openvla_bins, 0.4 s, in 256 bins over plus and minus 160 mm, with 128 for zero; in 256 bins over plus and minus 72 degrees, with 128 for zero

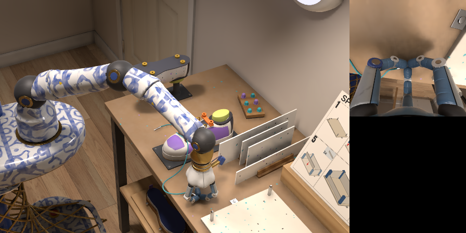R 77 262 1715, -2 77 64, 19 63 -75, 4, tips 0 -10 131, 9 4 133, -9 5 132. Base. Camera 1313, 2 -76 -65

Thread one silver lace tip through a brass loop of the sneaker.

130 130 128 128 128 128 12 128 123 131 136 132 133 120 132 133 128 128 128
